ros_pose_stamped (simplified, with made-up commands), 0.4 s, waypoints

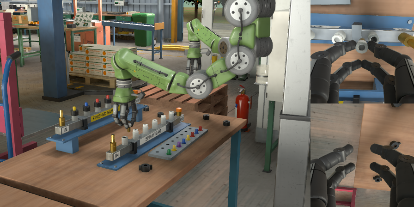R 434 -496 204, 0 0 -100, 0 100 0, 28, tips 18 -22 147, 18 21 147, -18 21 147, -18 -21 147. L 515 223 133, -1 0 -100, 16 99 -1, 15, tips 18 14 147, 18 -17 146, -18 -7 144, -18 5 144. Base. Camera -148 1670 633, 34 -91 -26, -94 -35 0
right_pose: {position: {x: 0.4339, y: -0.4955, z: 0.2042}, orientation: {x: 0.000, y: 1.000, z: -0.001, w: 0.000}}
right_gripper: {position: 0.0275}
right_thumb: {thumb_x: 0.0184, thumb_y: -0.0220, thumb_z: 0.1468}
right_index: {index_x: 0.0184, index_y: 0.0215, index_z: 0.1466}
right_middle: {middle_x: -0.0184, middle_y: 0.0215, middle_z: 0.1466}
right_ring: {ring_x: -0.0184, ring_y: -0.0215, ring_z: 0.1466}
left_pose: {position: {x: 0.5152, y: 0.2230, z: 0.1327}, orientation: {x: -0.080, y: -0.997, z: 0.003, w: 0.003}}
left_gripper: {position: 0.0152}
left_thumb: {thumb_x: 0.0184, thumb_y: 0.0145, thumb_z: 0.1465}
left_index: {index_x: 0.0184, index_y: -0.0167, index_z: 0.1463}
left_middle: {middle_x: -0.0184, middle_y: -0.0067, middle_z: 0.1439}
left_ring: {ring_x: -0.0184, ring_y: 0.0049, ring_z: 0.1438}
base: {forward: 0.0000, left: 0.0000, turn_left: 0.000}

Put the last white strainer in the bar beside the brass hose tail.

right_pose: {position: {x: 0.4328, y: -0.4953, z: 0.2046}, orientation: {x: 0.000, y: 1.000, z: 0.000, w: 0.000}}
right_gripper: {position: 0.0279}
right_thumb: {thumb_x: 0.0184, thumb_y: -0.0220, thumb_z: 0.1472}
right_index: {index_x: 0.0184, index_y: 0.0215, index_z: 0.1467}
right_middle: {middle_x: -0.0184, middle_y: 0.0215, middle_z: 0.1467}
right_ring: {ring_x: -0.0184, ring_y: -0.0215, ring_z: 0.1467}
left_pose: {position: {x: 0.5229, y: 0.2469, z: 0.1278}, orientation: {x: -0.085, y: -0.996, z: -0.001, w: -0.002}}
left_gripper: {position: 0.0008}
left_thumb: {thumb_x: 0.0184, thumb_y: 0.0036, thumb_z: 0.1424}
left_index: {index_x: 0.0184, index_y: -0.0008, index_z: 0.1403}
left_middle: {middle_x: -0.0184, middle_y: 0.0020, middle_z: 0.1399}
left_ring: {ring_x: -0.0184, ring_y: -0.0030, ring_z: 0.1398}
base: {forward: -0.0004, left: 0.0005, turn_left: 0.000}
